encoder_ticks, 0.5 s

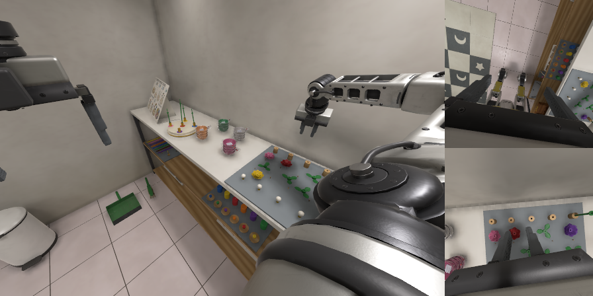R joints 53 114 -65 89 -95 70 64, 238 -705 202, 5 -37 -93, -99 -14 0, 30. L joints 125 9 -95 80 124 -97 71, 403 -14 373, 0 0 -100, 0 -100 0, 110. Torso joints 414. Base. Head -45 35. Camera 101 -62 505, 58 -58 -57, -71 -71 0
2648,3344,1308,3064,964,2850,2781,30,3470,2152,965,2953,3457,947,2855,110,414,0,0,2048,1536,2445

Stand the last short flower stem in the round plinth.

2648,3341,1310,3062,963,2852,2782,30,3468,2151,964,2950,3457,946,2853,110,414,-88,0,2049,1536,2445
